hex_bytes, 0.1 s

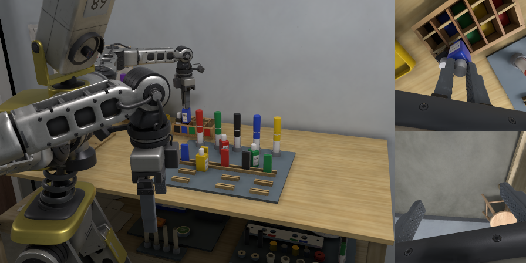R -86 397 629, 0 100 0, 6 0 100, 110. L -67 568 1662, 0 100 0, 41 0 -91, 18. Base. Camera 1524, -1 38 92, 100 4 0

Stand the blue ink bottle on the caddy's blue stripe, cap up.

8008008008008008000008007FF837800800800E8C800800800
